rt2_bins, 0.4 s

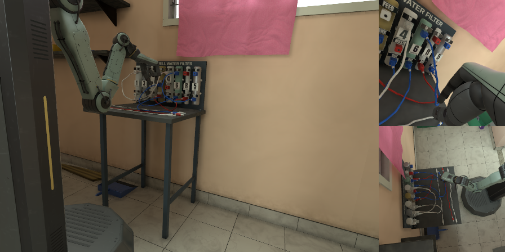R 545 -148 900, 23 -15 -96, 62 -74 26, 2, tips 20 41 149, 21 71 151, 8 53 90, -13 49 80. Base. Camera -565 -648 887, 95 23 -20, 24 -97 5

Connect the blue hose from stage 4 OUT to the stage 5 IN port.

0 113 72 104 96 183 193 250 128 128 128 128 128 128 128 128 128 128 128 128 128 128 128
